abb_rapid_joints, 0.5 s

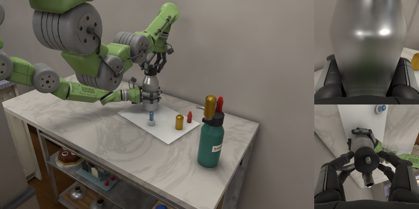R joints -7 34 52 23 131 153 -38, 608 -71 1139, -14 23 -96, -96 22 20, 56, tips 19 -37 147, 18 36 146, -18 36 146, -18 -36 146. L joints -17 -3 49 19 138 -44 -31, 636 -100 1009, 69 -73 0, -73 -69 0, 30, tips 19 27 144, 18 -19 142, -18 -20 142, -18 19 142. Torso joints 845. Base. Camera -293 -674 1556, 74 46 -49, 54 -84 2
T_ROB_R: MoveAbsJ [-7.0,34.4,51.7,22.8,131.3,153.2,-37.8], vmax, fine, tool0;
T_ROB_R: g_MoveTo 56.5;
T_ROB_R: Set_thumb [19.0,-36.6,146.9];
T_ROB_R: Set_index [18.4,35.9,145.9];
T_ROB_R: Set_middle [-18.4,35.8,146.0];
T_ROB_R: Set_ring [-18.4,-36.0,146.1];
T_ROB_L: MoveAbsJ [-16.9,-3.4,49.2,19.5,137.5,-43.9,-31.4], vmax, fine, tool0;
T_ROB_L: g_MoveTo 30.2;
T_ROB_L: Set_thumb [18.7,27.0,144.1];
T_ROB_L: Set_index [18.4,-19.2,142.3];
T_ROB_L: Set_middle [-18.4,-19.6,142.4];
T_ROB_L: Set_ring [-18.4,19.1,142.4];
Set_torso [845.3];
Set_base [0.0,0.0,0.0];

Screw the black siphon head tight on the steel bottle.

T_ROB_R: MoveAbsJ [-13.5,26.3,59.3,27.8,119.6,148.9,-33.1], vmax, fine, tool0;
T_ROB_R: Set_thumb [19.0,-36.5,147.0];
T_ROB_R: Set_index [18.4,36.4,146.3];
T_ROB_R: Set_middle [-18.4,36.4,147.0];
T_ROB_R: Set_ring [-18.4,-36.2,146.2];
T_ROB_L: MoveAbsJ [-16.9,-2.8,48.3,19.6,138.4,-44.5,-31.9], vmax, fine, tool0;
T_ROB_L: g_MoveTo 15.1;
T_ROB_L: Set_thumb [18.6,-1.8,131.2];
T_ROB_L: Set_index [18.4,10.1,131.1];
T_ROB_L: Set_middle [-18.4,9.6,131.2];
T_ROB_L: Set_ring [-18.4,-9.0,132.1];
Set_base [0.1,0.0,0.0];
